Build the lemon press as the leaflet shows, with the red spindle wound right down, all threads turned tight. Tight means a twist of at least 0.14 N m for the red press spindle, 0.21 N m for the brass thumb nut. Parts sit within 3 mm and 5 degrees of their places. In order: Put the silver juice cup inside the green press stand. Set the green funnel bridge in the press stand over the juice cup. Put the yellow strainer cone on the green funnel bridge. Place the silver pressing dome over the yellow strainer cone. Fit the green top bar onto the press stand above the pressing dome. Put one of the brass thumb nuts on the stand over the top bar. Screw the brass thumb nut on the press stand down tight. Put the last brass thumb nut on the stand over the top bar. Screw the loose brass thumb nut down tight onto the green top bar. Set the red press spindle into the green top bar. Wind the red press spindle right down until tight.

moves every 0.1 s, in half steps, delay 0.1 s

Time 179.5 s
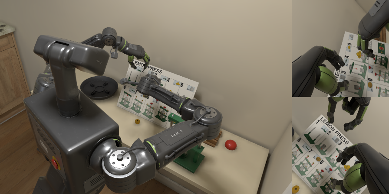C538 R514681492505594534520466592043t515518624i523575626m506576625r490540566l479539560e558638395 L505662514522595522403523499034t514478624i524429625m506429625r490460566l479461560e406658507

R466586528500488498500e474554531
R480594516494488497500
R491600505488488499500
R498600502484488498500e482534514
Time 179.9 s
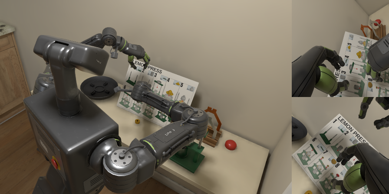C538 R506699499503594533510467594043t515518624i523575626m506576625r490540566l479539560e552649403 L505662514522595522403523499034t514478624i524429625m506429625r490460566l479461560e406658507

R500600500478486499500
R502596502472486499500
R502586502470490500500e465538524
R500570502470492500500e463550520
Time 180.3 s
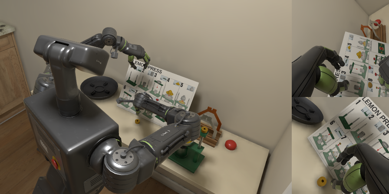C538 R506721499502599517501483599043t515518624i523575626m506576625r490540566l479539560e547655407 L505662514522595522403523499034t514478624i524429625m506429625r490460566l479461560e406658507

R500554500478494501500e468550512
R500540498486494500500e475544505
R500524496
hold
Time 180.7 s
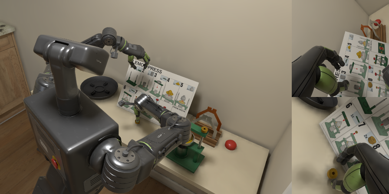C538 R506734500500600500496500600043t515518624i523575626m506576625r490540566l479539560e541665410 L505662515522595522403523499034t514478624i524429625m506429625r490460566l479461560e406658507

R500498498
hold
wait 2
R500508496t500503500i500498500m500499500
R501520494t501510499i500495499m500496499r500500499l500500499e490526499
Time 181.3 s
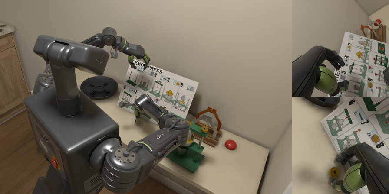C538 R506736499500600499495501600043t515518624i523575626m506576625r490540566l479539560e541666410 L505662514522595522403523499034t514478624i524429625m506429625r490460566l479461560e406658507

R501524494t500505500i500497500m500498500r500501500e489534495
R502520496500500502500t501511498i500494499m500494499r500501498l500501498e491528495
Rt499496500i500501500m500500501r500500501l500500501
R498502496
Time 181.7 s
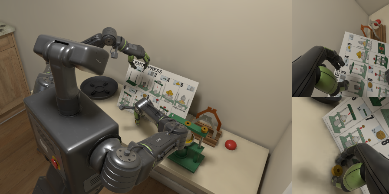C538 R506740499500600499495501600031t516525624i523571625m506572625r490541565l479539559e539671408 L505662514522595522403523499034t514478624i524429625m506429625r490460566l479461560e406658507

hold
hold
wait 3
R502496498
hold
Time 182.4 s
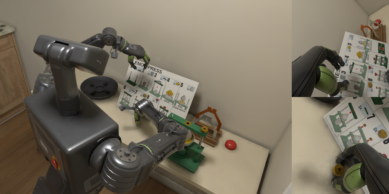C538 R506741499500600499495501600037t515521624i523573625m506573626r490540566l478539560e539672408 L505662514522595522403523499034t514478624i524429625m506429625r490460566l479461560e406658507

hold
hold
Rt500504500i500496500m500494499
hold
Rt500504500i500496500m500494499
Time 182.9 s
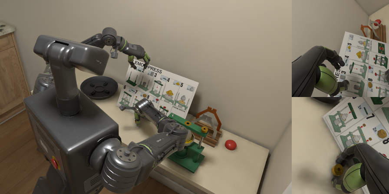C538 R506741499500600499495501600033t515522624i523571625m506570625r490540566l478539560e539672408 L505662514522595522403523499034t514478624i524429625m506429625r490460566l479461560e406658507

Rt500503500i500496500m500495500
Rt500503500i500496500
Rt500503500i500496500m500496500
Rt500499500i500496500m500495500
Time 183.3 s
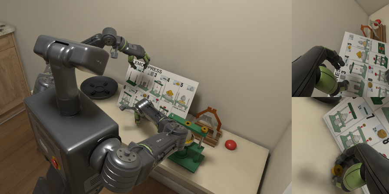C538 R506741499500600499495501600025t515526624i523566625m506565625r490540566l478539560e539672408 L505662514522595522403523499034t514478624i524429625m506429625r490460566l479461560e406658507

Rt500502500i500499500m500499500
Rt501510498i500497499m500497498r500500498l501501498
Rt502518495i499495498m500495497r500500497
Rt502517495i499494498m500494497l501500497
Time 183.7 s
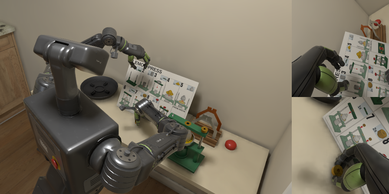C538 R506741499500600499495501600022t515527624i524565625m506563625r490540565l479539559e539672408 L505662514522595522403523499034t514478624i524429625m506429625r490460566l479461560e406658507

Rt501516496i499492498m499492497r500500497l500500497
Ri499491498m499491497r500500497
Rr500500497l500500498
Rm500492497r500500497l501501498
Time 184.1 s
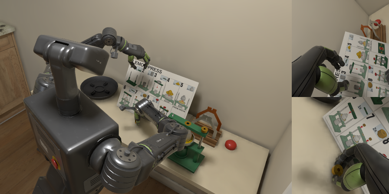C538 R506741499500600499495501600021t515528624i524564625m506563625r491540561l479540556e539672408 L505662514522595522403523499034t514478624i524429625m506429625r490460566l479461560e406658507

R501488494502498498500
R501470494506496497500r500501497l500501498e509506489
R503456490515492496500e523510475
R508454483523488495500l500500498
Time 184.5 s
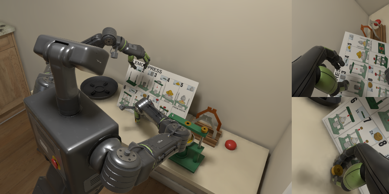C538 R506737499501600502493498600021t515527624i524564625m506563625r491541558l479541553e541672407 L505662515522595522403523499034t514478624i524429625m506429625r490460566l479461560e406658507

R511448477527484493500r499501498l500501498
R513440473527478491500
R518430468523474491500
R524422465515472490500r500502499
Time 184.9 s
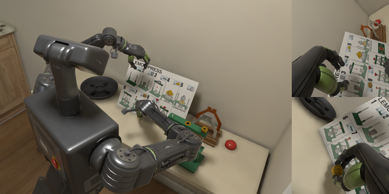C538 R509726495505597522478480596021t515527624i524564625m506563625r490541556l478542551e550672398 L505662514522595522403523499034t514478624i524429625m506429625r490460566l479461560e406658507

R527414463509470489500e550418470
R527414463503468488500e543396477
R527414463499468490500e535394474
R529412461497468490500e528406469
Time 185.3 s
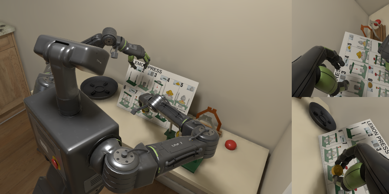C538 R515708488507595529456477587021t515527624i524564625m506563625r490543556l478542551e561657390 L505662514522595522403523499034t514478624i524429625m506429625r490460566l479461560e406658507

R529412461497470490500e520418468 Le502502500
R527412461497470488500
R527412463495470487500
R527412463495470489500
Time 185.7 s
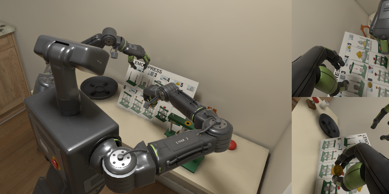C538 R521690480509595530436483575021t515527624i524564625m506563625r490543556l478542551e566639383 L505662514522595522403523499034t514478624i524429625m506429625r490460566l479461560e406658507

R524424467499474494500
R519442474500480496500
R512462483502486498500
R505482491
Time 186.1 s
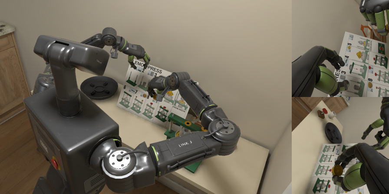C538 R526675475508595531423486563021t515527624i524564625m506563625r490543556l478542551e568635377 L505662514522595522403523499034t514478624i524429625m506429625r490460566l479461560e406658507

hold
hold
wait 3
R500500496
hold
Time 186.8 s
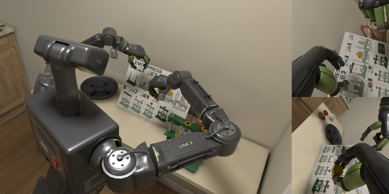C538 R526674474508595531422486562021t515527624i524564625m506563625r490543556l478542551e568635376 L505662514522595522403523499034t514478624i524429625m506429625r490460566l479461560e406658507

hold
hold
B501496500
B504484500
B507470500
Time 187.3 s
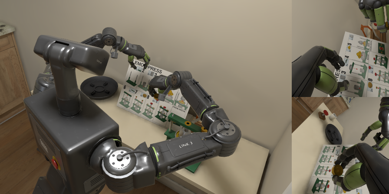C538 R526675474508595531422486562021t515527624i524564625m506563625r490543556l478542551e568635375 L505662514522595522403523499034t514478624i524429625m506429625r490460566l479461560e406658507

R509498489500500500500 B509463500
Rm500493497 B508468500
B504482500
hold
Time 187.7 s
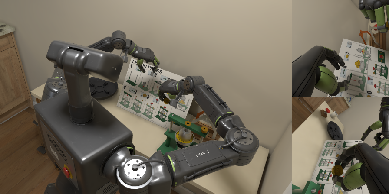C538 R539675465508595531423486562021t515527624i524564625m506563625r490543556l478542551e580636367 L519662505521595522403522499034t514478624i524429625m506429625r490460566l479461560e418658500

hold
hold
hold
hold
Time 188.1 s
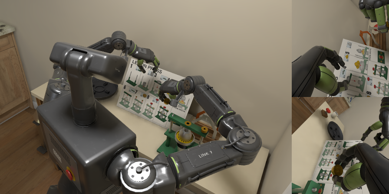C538 R536674467509595531422487561021t515527624i524564625m506563625r490543556l478542551e580635368 L516662507522595522403523498034t514478624i524429625m506429625r490460566l479461560e417658499

hold
hold
hold
hold
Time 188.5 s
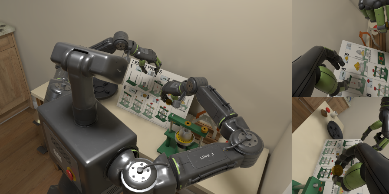C538 R540675465508595531423486562021t515527624i524564625m506563625r490543556l478542551e581635367 L519662505522595522403522499034t514478624i524429625m506429625r490460566l479461560e419658499

R501498494494496501500 L496498500
R510502487490490503500
R518504482483486504500
R521506478479482504500
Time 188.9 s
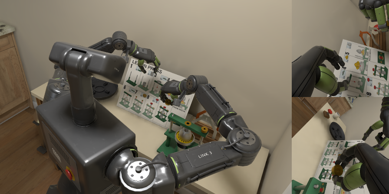C538 R539675465506596528420488559021t515527624i524564625m506563625r490543556l478542551e580636368 L517662506522595522403523499034t514478624i524429625m506429625r490460566l479461560e418658499

R519506478475480503500
R515508480476480501500
R512512483476480501500m500494498
R510516485478482501500
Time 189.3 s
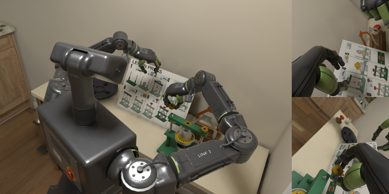C538 R543677460501599512413495549021t515527624i524564625m506563625r490543556l478542551e579638372 L518662506522595522403523499034t514478624i524429625m506429625r490460566l479461560e418658499

R505518491484488500500
R503518494492494499500
R500510496496498500500
hold
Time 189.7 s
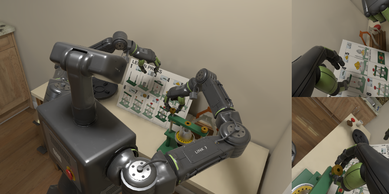C538 R544681458500600500409500541021t515528624i524564625m507563625r490543556l478542551e576639378 L518662506522595522403523499034t514478624i524429625m506429625r490460566l479461560e418658499

hold
hold
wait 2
Ri498491497
hold
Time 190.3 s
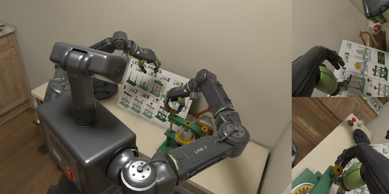C538 R544682458500600499409500541021t515528624i524564625m507563625r490543556l478542551e576639378 L518662506522595522403523499034t514478624i524429625m506429625r490460566l479461560e418658499

hold
R505500495
R507506495
R505510495
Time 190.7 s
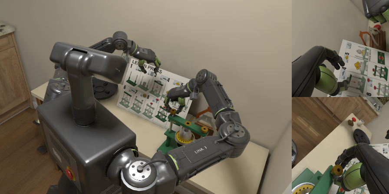C538 R545682458500600499409500541021t515527624i524564625m507563625r490543556l478542551e576639378 L518662506522595522403523499034t514478624i524429625m506429625r490460566l479461560e418658499

R502510496
R500506496
R500502496500498500500
hold
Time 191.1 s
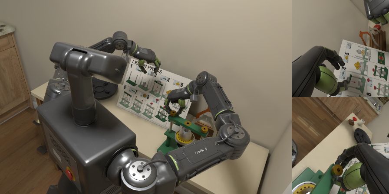C538 R545684458500600499409500540021t515528624i524564625m507563625r490543556l478542551e577641378 L518662506522595522403523499034t514478624i524429625m506429625r490460566l479461560e418658499

hold
R500498498500542500500e513482471
R498498500500584498500e523456442
R498496498502594498500
